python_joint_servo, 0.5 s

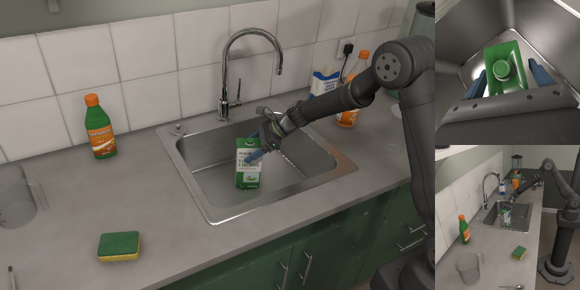R joints 88 45 87 65 44 -110, 186 -624 -13, 65 -32 -69, -44 -90 0, 87. Camera 676 162 732, -34 -71 -62, -90 43 0
arm.servo_j([1.532, 0.782, 1.515, 1.142, 0.775, -1.913])
arm.gripper.move(0.087)

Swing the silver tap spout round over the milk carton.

arm.servo_j([1.629, 0.650, 1.566, 1.046, 0.878, -1.863])
